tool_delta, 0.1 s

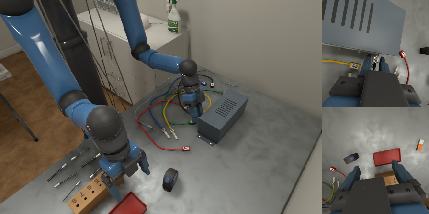R -109 564 261, 14 98 -17, -69 -2 -72, 94. L 128 702 610, 18 86 -47, -65 -26 -72, 26. Base. Camera 1553, -3 71 70, 100 5 0

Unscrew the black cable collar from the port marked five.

R500500500 L500500500501499500506 B500500500
